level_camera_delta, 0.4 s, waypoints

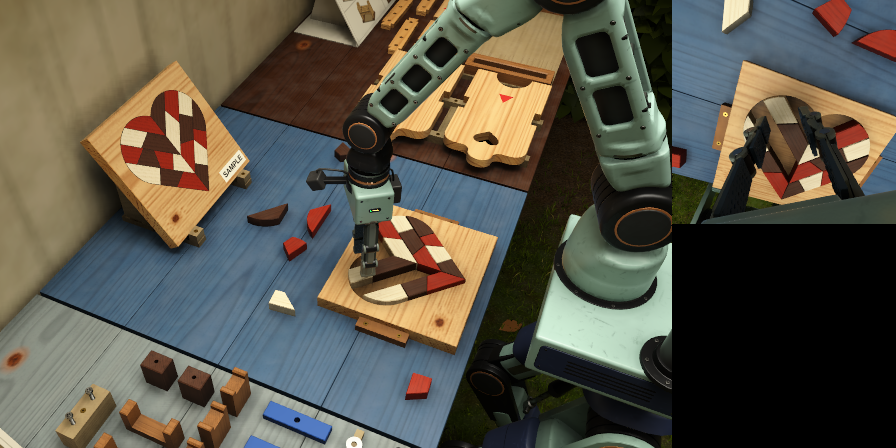R 56 857 771, 0 100 0, -19 0 98, 44. Base. Camera 1735, 1 71 70, 100 -1 0

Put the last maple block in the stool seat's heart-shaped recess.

R358509453500557500500 B500500500
